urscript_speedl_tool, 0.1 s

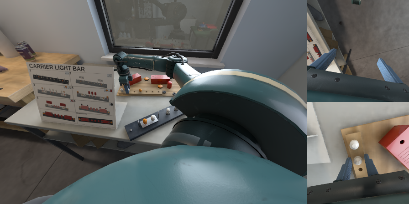R -173 438 542, 0 100 0, -3 0 100, 34. L -498 189 20, 0 100 0, -62 0 -78, 110. Base. Head -52 46. Camera 475, 0 72 70, 100 0 0

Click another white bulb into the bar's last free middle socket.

speedl(in_tool([-0.003, 0.001, -0.004, 0.00, 0.04, 0.00]), a=5) # right
rq_move(226) # right
speedl(in_tool([0.000, 0.000, 0.000, 0.00, 0.00, 0.00]), a=5) # left
rq_move(0) # left
set_base([0.000, 0.000, 0.00])
set_head([0.00, 0.00])
